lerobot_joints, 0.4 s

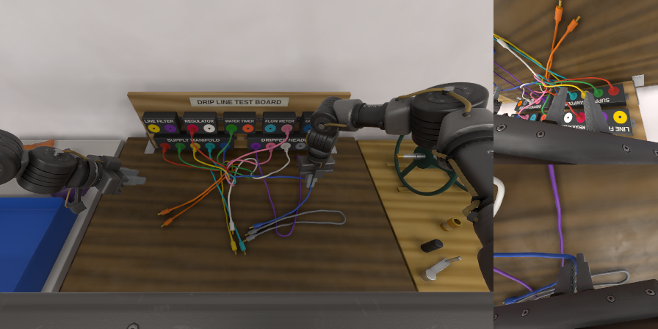R joints 81 21 -116 76 -67 7 -39, 518 -230 55, -18 -2 -98, 9 -100 0, 5. L joints 70 74 -86 130 -45 -21 94, 451 317 206, 44 -37 -82, 64 77 0, 28. Torso joints 858. Base. Head 0 54. Camera 123 1 724, 58 0 -81, 0 -100 0
{"right_j1.pos": 81.0, "right_j2.pos": 21.4, "right_j3.pos": -115.6, "right_j4.pos": 75.8, "right_j5.pos": -66.6, "right_j6.pos": 6.8, "right_j7.pos": -39.3, "right_grip.pos": 5, "left_j1.pos": 69.9, "left_j2.pos": 73.9, "left_j3.pos": -86.4, "left_j4.pos": 130.3, "left_j5.pos": -45.2, "left_j6.pos": -20.5, "left_j7.pos": 93.9, "left_grip.pos": 25, "t1.pos": 858.1, "forward.pos": 0.0, "left.pos": 0.0, "turn_left.pos": 0.0, "pan.pos": -0.1, "tilt.pos": 54.3}

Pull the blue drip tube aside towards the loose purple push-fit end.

{"right_j1.pos": 79.3, "right_j2.pos": 20.7, "right_j3.pos": -114.4, "right_j4.pos": 73.8, "right_j5.pos": -66.5, "right_j6.pos": 6.9, "right_j7.pos": -35.0, "right_grip.pos": 0, "left_j1.pos": 69.9, "left_j2.pos": 73.8, "left_j3.pos": -86.4, "left_j4.pos": 130.3, "left_j5.pos": -45.3, "left_j6.pos": -20.6, "left_j7.pos": 94.0, "left_grip.pos": 25, "t1.pos": 858.1, "forward.pos": -0.1, "left.pos": 0.0, "turn_left.pos": 0.0, "pan.pos": -0.1, "tilt.pos": 54.3}
